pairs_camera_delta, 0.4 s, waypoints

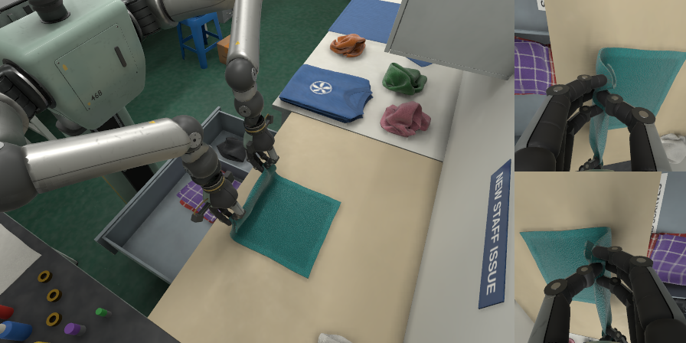R -68 124 771, 24 63 74, -84 -25 49, 1, tips 0 -6 143, 23 0 143, 0 12 147, -23 0 143. L 27 -23 874, 21 66 73, 85 25 -47, 0, tips 0 4 142, 23 -1 143, 0 -14 148, -23 -1 143. Base. Camera 1592, -4 -59 -81

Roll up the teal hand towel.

R: position x=-28 y=+2 z=+30 rotation rx=+4.5 ry=-6.6 rz=+4.5 grip=-1 thumb thumb_x=+0 thumb_y=+17 thumb_z=-10 index index_x=+0 index_y=-3 index_z=-1 middle middle_x=+0 middle_y=-17 middle_z=-7 ring ring_x=+0 ring_y=-4 ring_z=-2 | L: position x=-28 y=+1 z=+29 rotation rx=+4.4 ry=-6.4 rz=+4.7 grip=-1 thumb thumb_x=+0 thumb_y=-16 thumb_z=-9 index index_x=+0 index_y=+3 index_z=-2 middle middle_x=+0 middle_y=+17 middle_z=-7 ring ring_x=+0 ring_y=+5 ring_z=-2 | base forward=+0 left=+0 turn_left=+0.0
